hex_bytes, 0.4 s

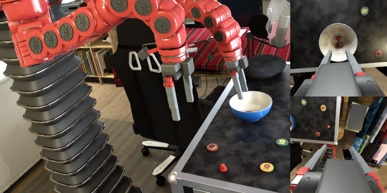R 9 442 751, 0 100 0, -49 0 -87, 80. L 232 613 1066, 15 99 -9, -49 0 -87, 46. Camera 939, -10 46 88, 98 20 0

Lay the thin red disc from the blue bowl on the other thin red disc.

8017FE8008008007FF0008028048D98008007FF6CC
